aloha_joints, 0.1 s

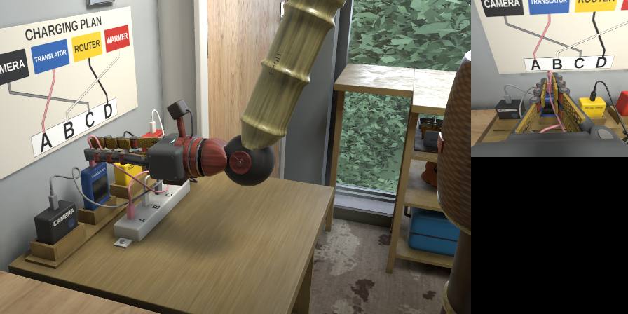R joints -36 62 28 67 -136 67 -16, 811 352 136, 99 -7 -10, -7 -100 0, 12. Torso joints 316. Base. Camera 378 1036 457, 24 -89 -39, -96 -26 1
[-0.633, 1.084, 0.485, 1.167, -2.371, 1.177, -0.280, 0.09, 0.316, 0.000, 0.000, 0.000]

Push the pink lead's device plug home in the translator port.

[-0.629, 1.085, 0.487, 1.169, -2.380, 1.157, -0.274, 0.00, 0.315, 0.000, 0.000, 0.000]
